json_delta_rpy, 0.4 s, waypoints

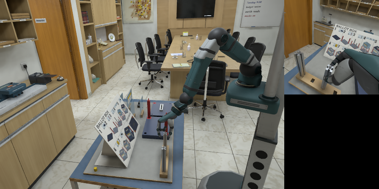R 375 510 170, -18 41 -89, 91 41 0, 17, tips 15 25 124, 16 69 125, 6 44 74. Base. Camera -14 1274 807, 52 -75 -41, -83 -55 -4

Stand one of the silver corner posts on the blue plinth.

{"arm": {"position": {"x": 0.0, "y": -0.1, "z": -1.0}, "rotation": {"roll": -0.1, "pitch": -0.1, "yaw": -0.1}, "grip": 0.10, "thumb": {"thumb_x": 0.1, "thumb_y": 5.0, "thumb_z": 0.0}, "index": {"index_x": 0.1, "index_y": -5.6, "index_z": 0.0}, "middle": {"middle_x": 0.5, "middle_y": 0.0, "middle_z": -0.7}}}
